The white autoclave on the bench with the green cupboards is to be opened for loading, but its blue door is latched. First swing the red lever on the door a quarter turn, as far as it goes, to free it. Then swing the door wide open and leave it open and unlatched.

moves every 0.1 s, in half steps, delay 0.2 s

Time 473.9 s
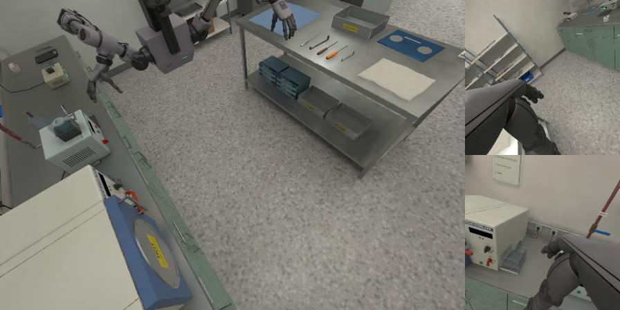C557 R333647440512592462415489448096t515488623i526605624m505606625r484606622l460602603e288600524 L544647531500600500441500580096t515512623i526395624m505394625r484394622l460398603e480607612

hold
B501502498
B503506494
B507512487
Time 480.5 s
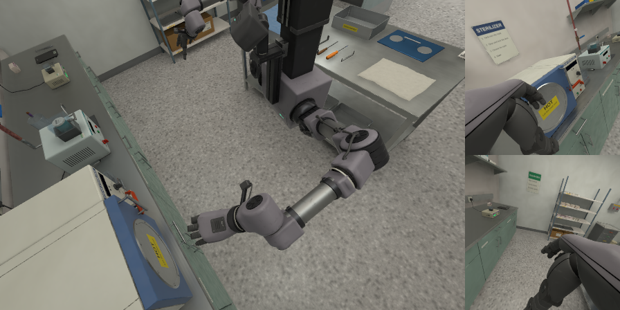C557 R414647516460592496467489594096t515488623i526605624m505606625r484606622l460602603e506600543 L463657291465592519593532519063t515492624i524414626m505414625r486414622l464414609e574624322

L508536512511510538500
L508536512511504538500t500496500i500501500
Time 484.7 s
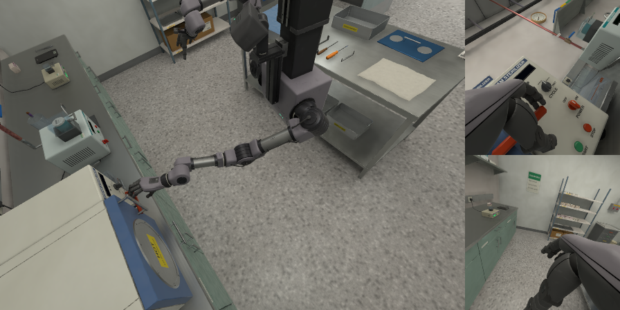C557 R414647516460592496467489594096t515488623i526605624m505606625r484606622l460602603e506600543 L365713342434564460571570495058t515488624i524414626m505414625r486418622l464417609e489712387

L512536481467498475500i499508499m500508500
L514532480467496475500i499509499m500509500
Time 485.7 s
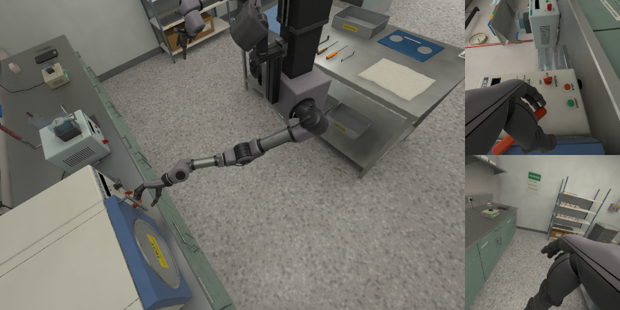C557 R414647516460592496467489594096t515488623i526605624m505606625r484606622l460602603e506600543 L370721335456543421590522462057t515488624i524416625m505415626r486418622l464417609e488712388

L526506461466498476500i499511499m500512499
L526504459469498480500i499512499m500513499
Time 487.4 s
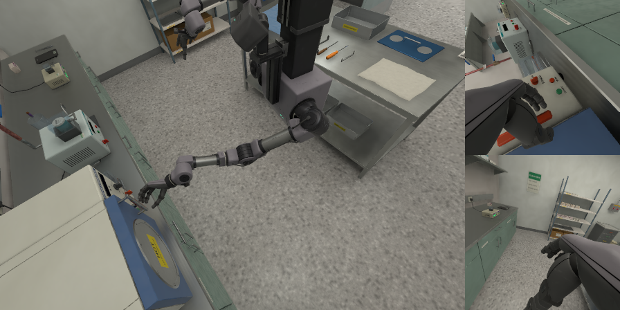C557 R414647516460592496467489594096t515488623i526605624m505606625r484606622l460602603e505600543 L378718333452535419585494447025t516466621i523430624m505423624r486418622l465422609e491716390

L533416476504522500500i500498501m500502501r501506500l501505500
L531410469502522501500i500504500r501509500l501505500
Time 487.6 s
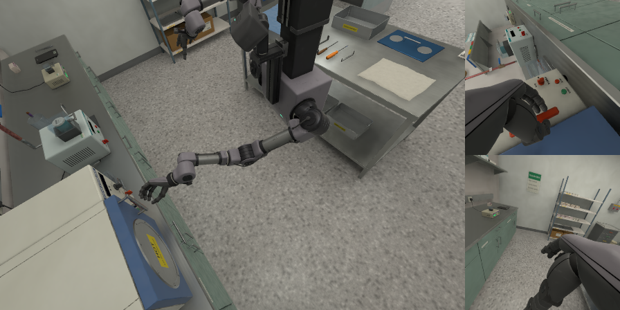C557 R414647516460592496467489594096t515488623i526605624m505606625r484606622l460602603e505600543 L381713333448536423582495443028t516468622i523428625m505422625r486419622l466422609e492717389

L524414464500522500500i500504500m500505500r500505500l501504500
L519414460497524501500m500505500r500505500
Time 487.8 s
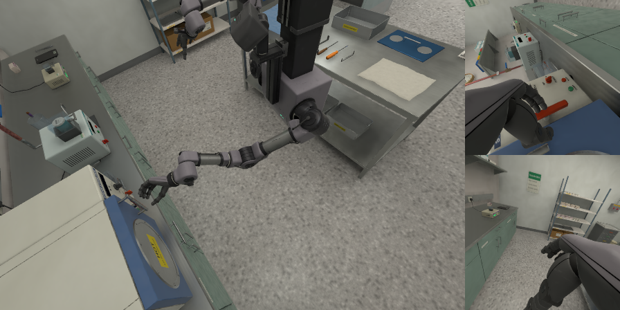C557 R414647516460592496467489594096t515488623i526605624m505606625r484606622l460602603e506600543 L384701330440537429576496435034t515476624i523428625m505425625r487424622l466427609e492716383

L508430462497522501500t500496499m500501500
L501448468499516502500t501486497i500506499m500502499r500503500
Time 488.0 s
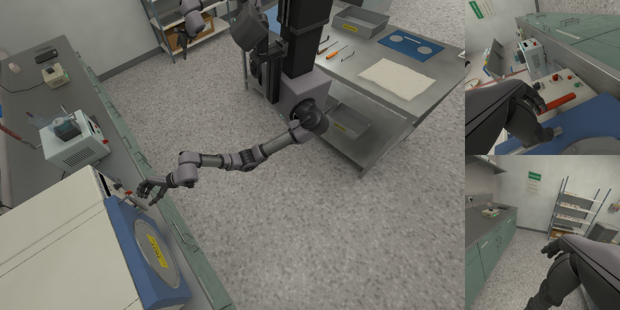C557 R414647516460592496467489594096t515488623i526605624m505606625r484606622l460602603e506600543 L386692326434536434570495428032t515476624i523430625m505427625r487427622l467429609e491713376

L498474482501508503500t500501500i500499500m500500501
Li500499500m500502500
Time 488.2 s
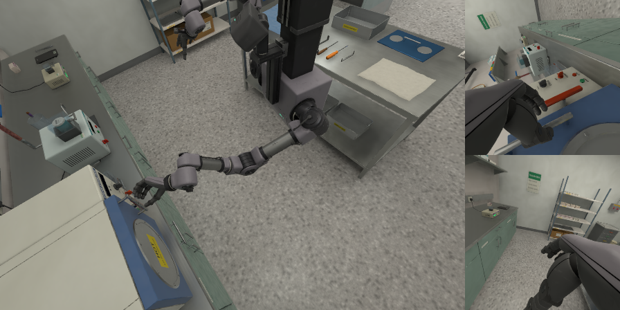C557 R414647516460592496467490594096t515488623i526605624m505606625r484606622l460602603e506600543 L387687323431535437566495425029t515474624i523430625m505428625r487429622l467429609e491711373

L500500500500500500500
hold
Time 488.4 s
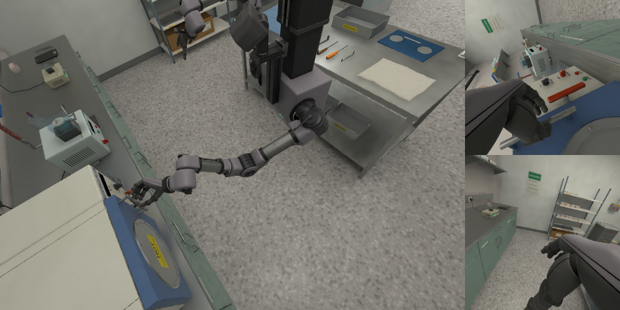C557 R414647516460592496467489594096t515488623i526605624m505606625r484606622l460602603e506600543 L386685322429535439564496423026t515471623i522432625m505428625r487430622l467429609e490708369

L496498499t500499500m500501500r500502500l500502500
L488494493502504501500t500496500i500504500m500504500r500505500l501505500
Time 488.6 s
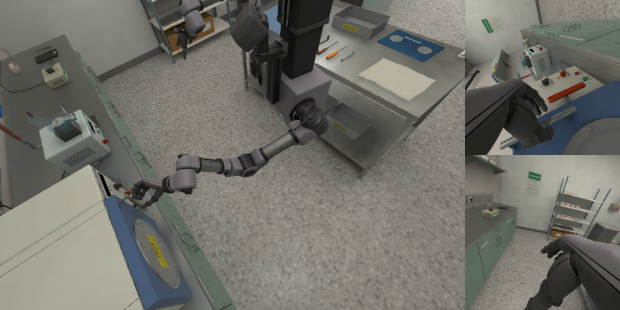C557 R414647516460592496467489594096t515488623i526605624m505606625r484606622l460602603e506600543 L386685322429535439564496423030t515476624i522431625m505430625r487430622l467429609e490708369

L480488486503506503500m500504500
L479484483503506503500t500496500i500504500m500505500r500505500l501505500
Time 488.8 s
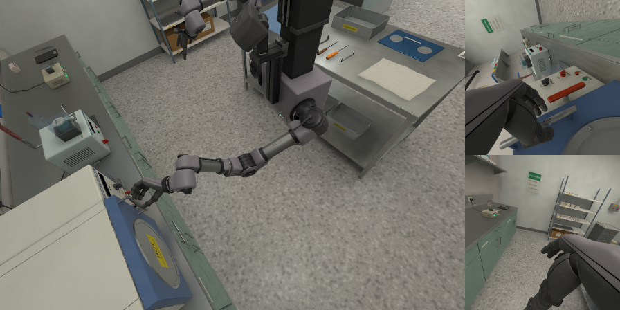C557 R414647516460592496467489594096t515488623i526605624m505606625r484606622l460602603e506600543 L386685322429535439564496423029t515475624i522431625m505430625r487431622l467430609e490708369

L482486485t500496500i500504500m500504500r500505500l501505500
L488492491501504503500t500496500i500504500m500504500r500505500l501505500
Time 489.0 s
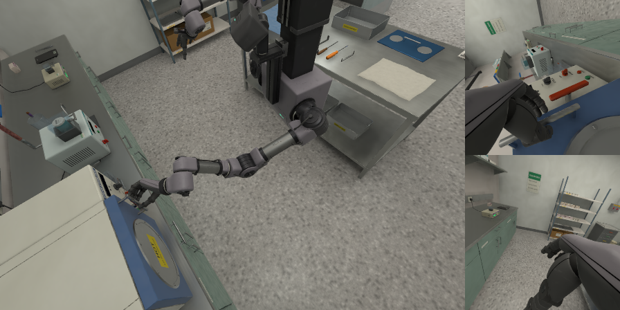C557 R414647516460592496467489594096t515488623i526605624m505606625r484606622l460602603e506600543 L383683320427535442562498421022t515472624i522435625m505434625r488435622l468435609e489704366

L493496495t500497500i500504500m500505500r500505500l501505500
L497498497t500496500i500504500m500505500r500505500l501505500
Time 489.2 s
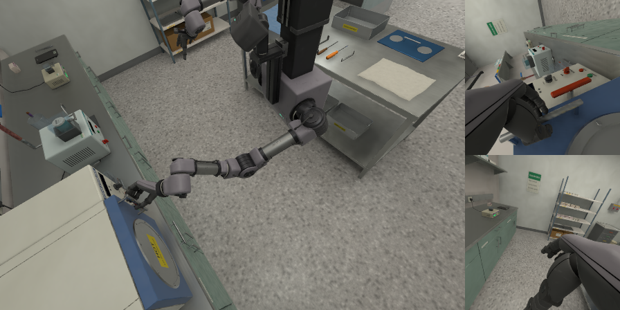C557 R414647516460592496467489594096t515488623i526605624m505606625r484606622l460602603e506600543 L381682319426534443561499421017t515469624i522437625m505437625r488438622l469438609e489701364

Lt500496500i500504500m500505500r500505500l501505500
Lt500496500i500504500m500505500r500505500l501505500
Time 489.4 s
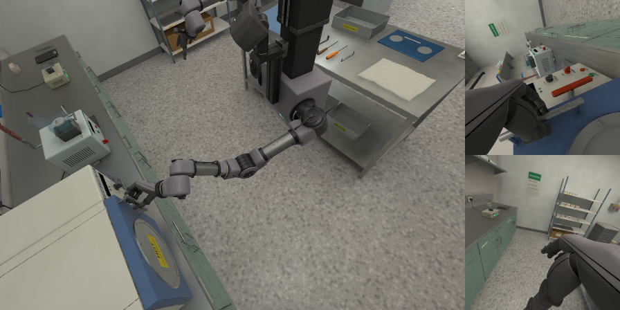C557 R414647516460592496467489594096t515488623i526605624m505606625r484606622l460602603e506600543 L381682319425534443560499420012t515467624i522439625m505440625r488442622l469441609e489701364

Lt500496500i500504500m500505500r500505500l501505500
Lt500498500i500504500m500505500r500505500
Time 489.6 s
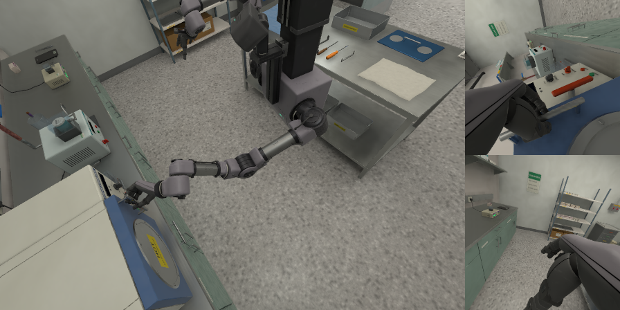C557 R414647516460592496467489594096t515488623i526605624m505606625r484606622l460602603e506600543 L381682318425534443560499420007t515465624i521442625m505443625r489445622l470444610e489701364

L500500500t500501500i500505500m500505500r500503500
Li500505500
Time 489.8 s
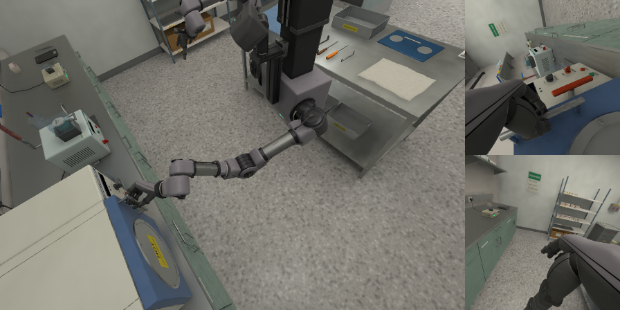C557 R414647516460592496467489594096t515488623i526605624m505606625r484606622l460602603e506600543 L381682318425534443560499420004t515464625i521444625m505446625r489447622l471447610e489701364

Lt500495499i500501500m500500499r500502500l500502500
L504500501502502501500t501484495i500505497m500502498r500500499l500501500
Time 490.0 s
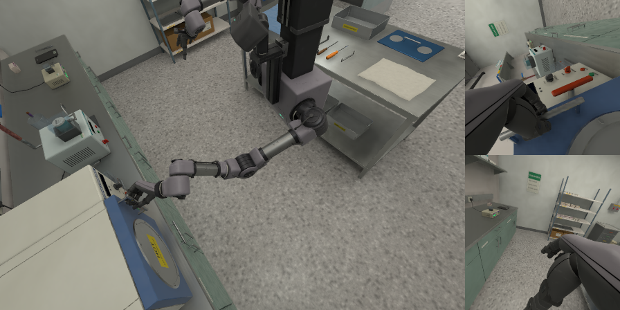C557 R414647516460592496467489594096t515488623i526605624m505606625r484606622l460602603e506600543 L381682318425534443560499420002t515465625i521447625m505449625r489449622l471448610e489701364

L509500504503504499500t503475490i499510495m500505497r500503500l501503500
L516500508503508499500t504470486i499513494m500507497
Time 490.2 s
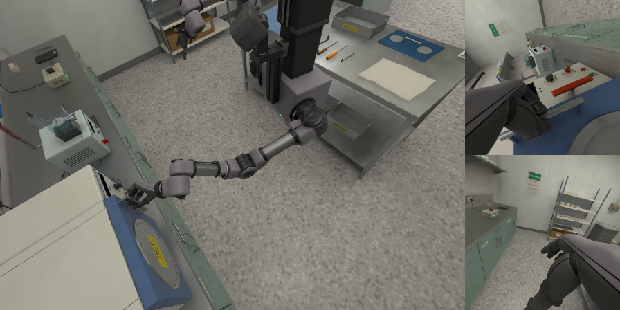C557 R414647516460592496467489594096t515488623i526605624m505606625r484606622l460602603e506600543 L381682318425534443560499420000t515463624i521448625m505449625r489450622l471448610e489701364

L522500515502512501500i499514493l500503499
L536500522502516501500i499515493l500504499
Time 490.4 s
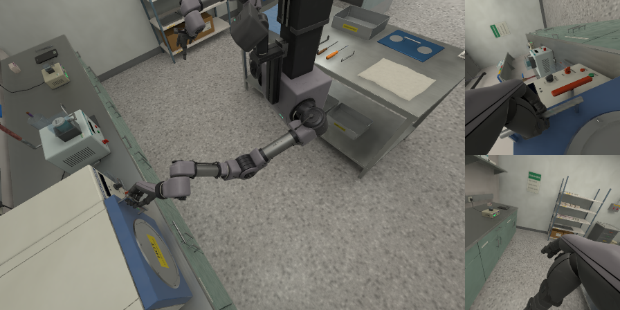C557 R414647515460592496467489594096t515488623i526605624m505606625r484606622l460602603e505600543 L382682318424535445558499419000t514459623i521448625m505452623r489452622l471449610e490701363

L553500531503520499500i499514494
L561500532500526500500l500503499
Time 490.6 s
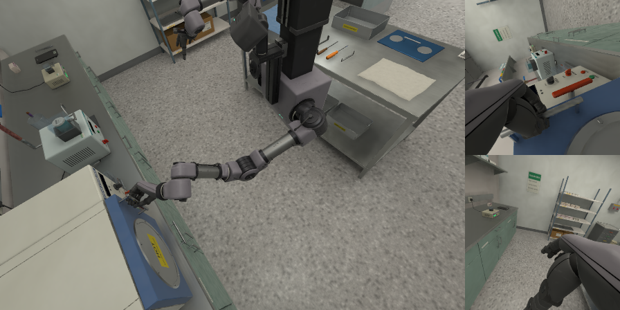C557 R414647515460592496467489594096t515488623i526605624m505606625r484606622l460602603e505600543 L384682320421535450554500416000t515458623i521449624m505452623r489452622l471450610e491704361

L560498529500532500500l500503499
L572498530502536501500i499513494r500501500
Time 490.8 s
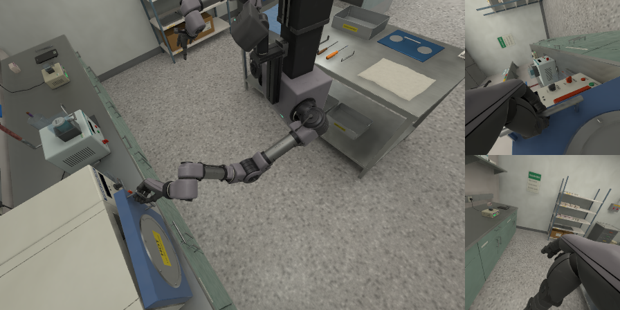C557 R414647516460592496467489594096t515488623i526605624m505606625r484606622l460602603e506600543 L391682323417535457546500411000t514457623i521450624m505452624r489452622l471450610e495708359

L587500529502538501500t504474487m500505497l500501500
L597500526502540501500
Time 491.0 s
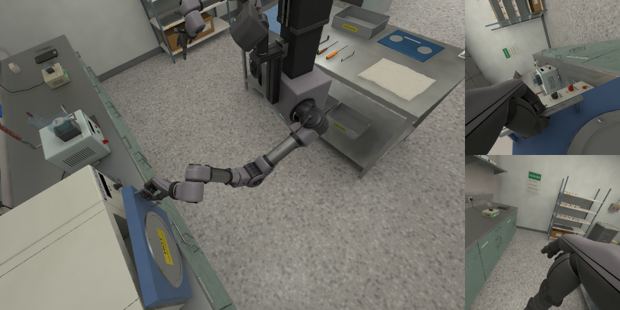C557 R414647516460592496467490594096t515488623i526605624m505606625r484606622l460602603e506600543 L398682326412535467535500406000t514457623i521450624m505452624r489453622l471451609e499711355

L602498519502542501500l500502499
L605498512502542501500l500503499
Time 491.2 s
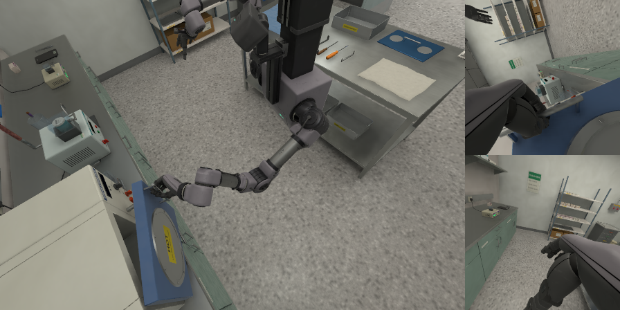C557 R414647516460592496467490594096t515488623i526605624m505606625r484606622l460602603e506600543 L406682328409535476525500403000t514457623i521450624m505452624r489453622l471450610e502713352

L609500507500540500500l500503499
L610500499501538498500l500502499
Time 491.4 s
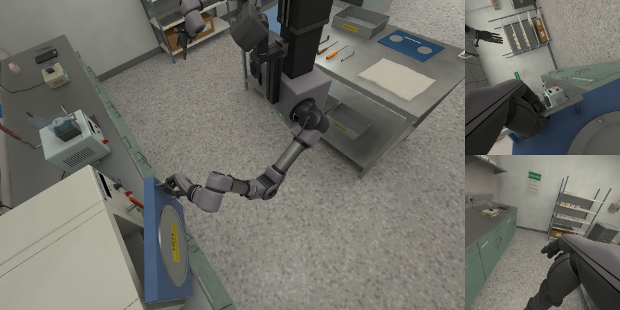C557 R414647516460592496467490594096t515488623i526605624m505606625r484606622l460602603e506600543 L419682331406535493507500400000t514457623i521449624m505452623r489453622l471450609e515716340

L610498493503536499500l500502499
L611498484503532499500l499501500
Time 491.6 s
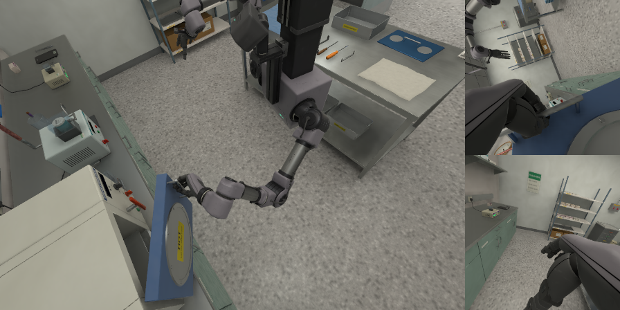C557 R414647516460592496467490594096t515488623i526605624m505606625r484606622l460602603e506600543 L427682331406535502497499400000t514457623i521449624m505452624r489453622l471450609e520716336

L609500477503530499500i499514493l499500500
L608500468503528499500l499501500
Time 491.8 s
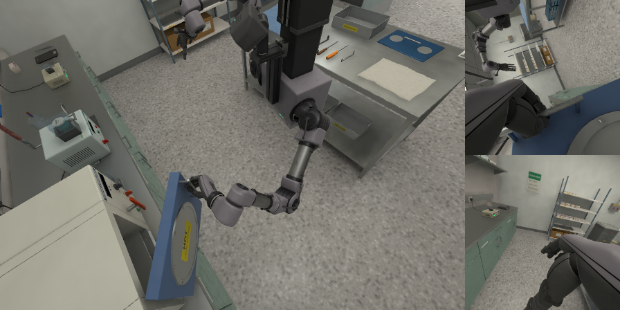C557 R414647516460592496467490594096t515488623i526605624m505606625r484606622l460602603e506600543 L442682330408535516483500401000t514457622i521449624m505452624r489453622l471450609e536713324

L607498461503524499500l500502499
L601500455502520501500l500502499
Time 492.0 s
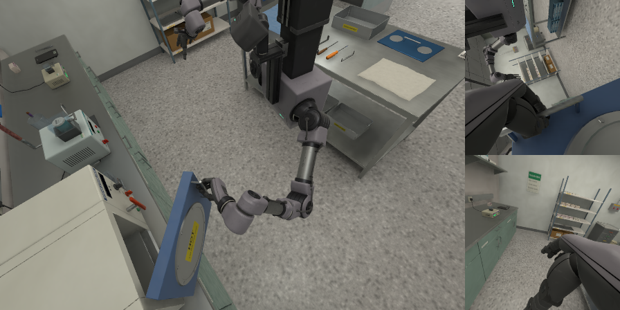C557 R414647516460592496467490594096t515488623i526605624m505606625r484606622l460602603e506600543 L451682329409535524475501403000t514457622i521449624m505452624r489453622l471449609e542711321

L596500449502516501500l500502499
L592500443503512499500l499501500
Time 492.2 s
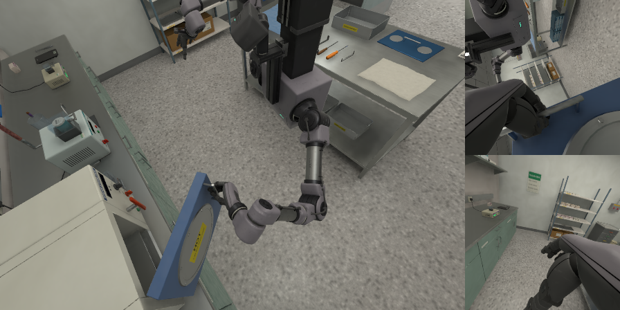C557 R414647516460592496467490594096t515488623i526605624m505606625r484606622l460602603e506600543 L462682325412535531468501405000t514457622i521449624m505452624r489453622l471450609e553706316

L591498436504510500500l499500500
L585498429l499501500
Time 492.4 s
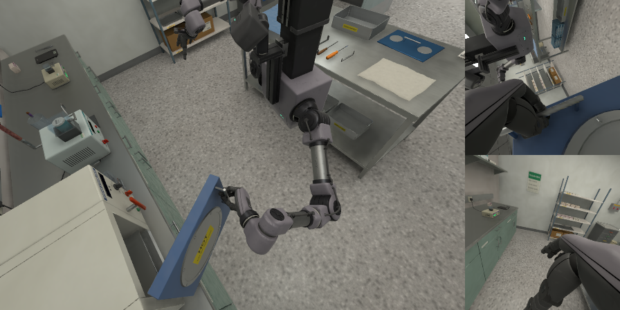C557 R414647516460592496467490594096t515488623i526605624m505606625r484606622l460602603e506600543 L475682318413534536462501408000t514457622i521449624m505451624r489453622l471449609e568697312

L581500422504502500500l499502499
L574500417504496500500l500502499
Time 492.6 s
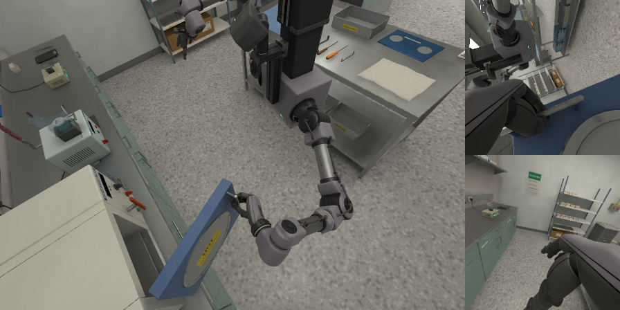C557 R414647516460592496467490594096t515488623i526605624m505606625r484606622l460602603e506600543 L482681313414533539460502409000t514457622i521449624m505451624r489453622l471448609e571695311

L569500413504492500500l499502500
L562502410504486500500l499500500
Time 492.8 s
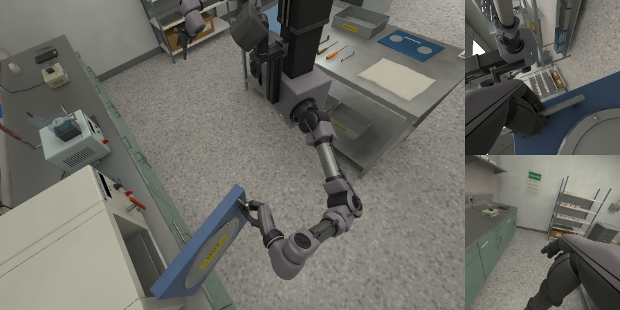C557 R414647516460592496467490594096t515488623i526605624m505606625r484606622l460602603e506600543 L490681305414533539460504409000t514456622i521449624m505451624r489453622l471449609e577690311

L556502408504480500500l499501500
L546502413504476501500l500503499
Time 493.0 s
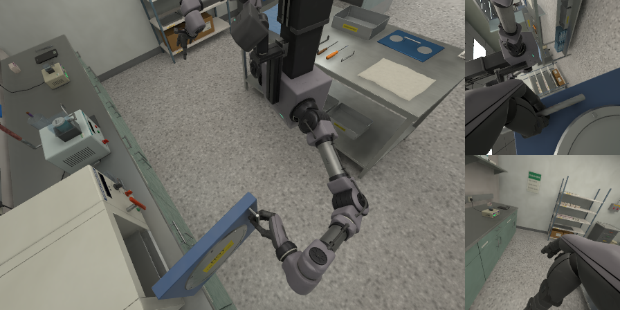C557 R414647516460592496467489594096t515488623i526605624m505606625r484606622l460602603e506600543 L499681293412531535464505407000t514456622i521449624m505451624r489453622l471448610e581685311

L536502422504478501500i499513494
L527502435504478501500
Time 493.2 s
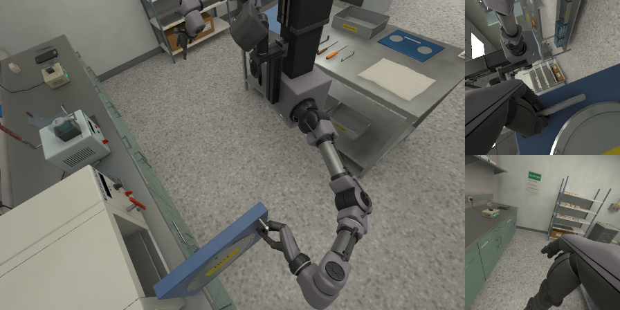C557 R414647516460592496467490594096t515488623i526605624m505606625r484606622l460602603e506600543 L504681284409530528472506404000t514456622i521449624m505451624r489453622l471448609e582683311

L517502449504480500500
L512502464503486499500
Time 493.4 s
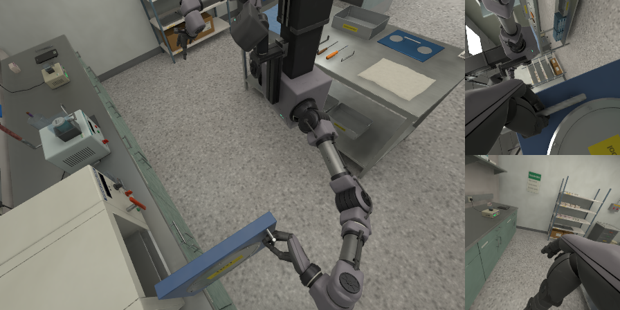C557 R414647516460592496467489594096t515488623i526605624m505606625r484606622l460602603e506600543 L507681278407528523477506403000t514456622i521449624m505451624r489453622l471448609e582682310

L509502476503490499500
L504502489
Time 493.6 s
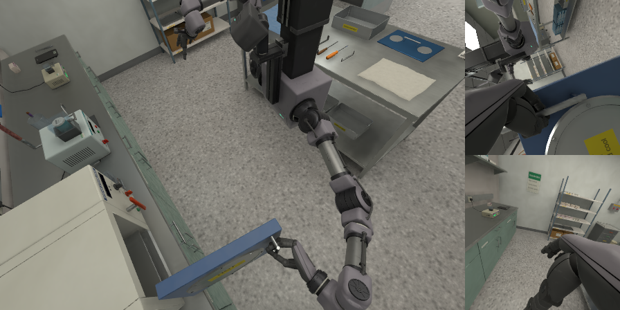C557 R414647516460592496467489594096t515488623i526605624m505606625r484606622l460602603e506600543 L509681273406528517484507402000t514456622i521449624m505451624r489453622l471448609e582682310

hold
hold
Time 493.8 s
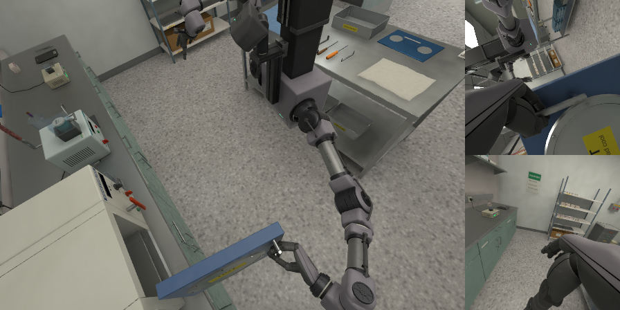C557 R414647516460592496467489594096t515488623i526605624m505606625r484606622l460602603e506600543 L509681271405527515487508401000t514456622i521449624m505451624r489453622l471448609e581681310

L500504500t505476488m500506497r500499500l500501500
L501504498t503489495i500502498m500496500r499491501l498493501
L501504498t501514502i501487502m500483502r498474502l496480502
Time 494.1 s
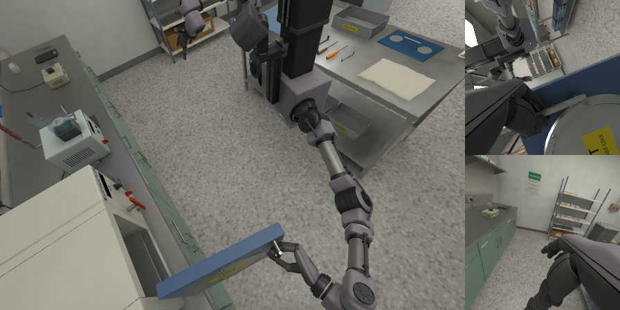C557 R414647516460592496467489594096t515488623i526605624m505606625r484606622l460602603e506600543 L509681271405528515487507401000t514456622i521449624m505451624r489453622l471448609e581682310

L503504499t500532503i503468502m500465503r497466500l495476501
L503504499t500530503i503473501m500472501l495476499
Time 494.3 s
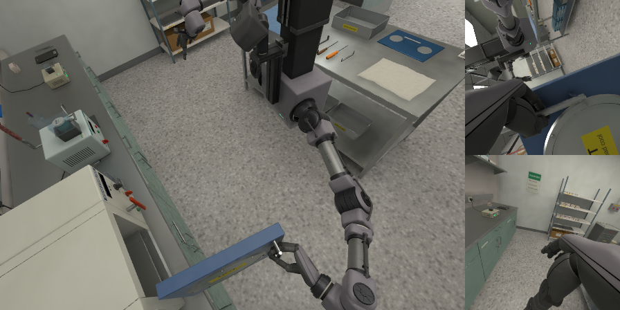C557 R414647516460592496467489594096t515488623i526605624m505606625r484606622l460602603e506600543 L509682270405528515487508401000t514456622i521445625m505445624r488442623l469439611e581682310

L501504498t500523500i502481499m500481499r499486498l497486498
Lt501510499m500493498r499495499
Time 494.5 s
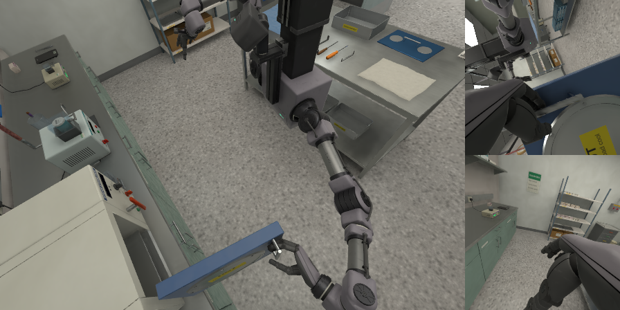C557 R414647516460592496467489594096t515488623i526605624m505606625r484606622l460602603e505600543 L510682270405528515487508401044t514481625i523422626m505421627r486421623l466422611e581682310

L503502497m500498500l500498499
L511500498
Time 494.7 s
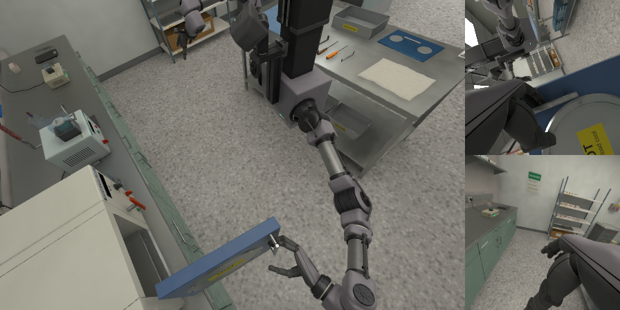C557 R414647516460592496467489594096t515488623i526605624m505606625r484606622l460602603e506600543 L510682270405528515487508401056t515488625i524417626m505417625r486417622l464416610e580682310

L522498500
L537496499504498500500
